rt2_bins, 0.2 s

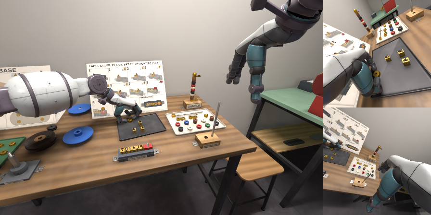R 659 -217 283, 0 0 -100, 100 0 0, 119, tips 21 -14 152, 30 130 154, 6 130 155. L 886 187 4, 3 -4 -100, -57 82 -5, 13, tips 24 -35 133, 26 -82 135, 8 -55 93. Camera 267 3 424, 88 2 -48, 3 -100 0

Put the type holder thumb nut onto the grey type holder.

0 128 128 128 128 128 128 0 128 128 128 128 128 128 128 128 128 128 128 128 128 128 128 242 128 126 128 128 130 128 128 128 128
